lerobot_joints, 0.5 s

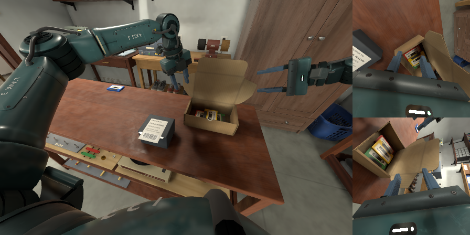R joints 109 47 -112 74 -15 49 24, 612 -158 223, 31 86 -41, 24 34 91, 57. L joints 108 32 -95 75 -76 82 -88, 581 147 186, 21 -19 -96, 71 -64 28, 47. Torso joints 259. Base. Head 17 41. Camera 110 25 415, 72 22 -66, 29 -96 0
{"right_j1.pos": 109.0, "right_j2.pos": 46.8, "right_j3.pos": -111.6, "right_j4.pos": 73.9, "right_j5.pos": -14.9, "right_j6.pos": 48.6, "right_j7.pos": 23.9, "right_grip.pos": 52, "left_j1.pos": 108.2, "left_j2.pos": 32.0, "left_j3.pos": -95.1, "left_j4.pos": 75.3, "left_j5.pos": -76.4, "left_j6.pos": 82.0, "left_j7.pos": -88.4, "left_grip.pos": 43, "t1.pos": 259.1, "forward.pos": 0.0, "left.pos": 0.0, "turn_left.pos": 0.0, "pan.pos": 17.1, "tilt.pos": 41.3}

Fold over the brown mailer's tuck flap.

{"right_j1.pos": 103.8, "right_j2.pos": 43.6, "right_j3.pos": -111.1, "right_j4.pos": 68.7, "right_j5.pos": 8.4, "right_j6.pos": 48.5, "right_j7.pos": 53.3, "right_grip.pos": 52, "left_j1.pos": 107.4, "left_j2.pos": 23.5, "left_j3.pos": -93.5, "left_j4.pos": 45.8, "left_j5.pos": -67.4, "left_j6.pos": 86.4, "left_j7.pos": -70.7, "left_grip.pos": 43, "t1.pos": 258.4, "forward.pos": -0.1, "left.pos": 0.1, "turn_left.pos": 0.0, "pan.pos": 17.1, "tilt.pos": 41.2}
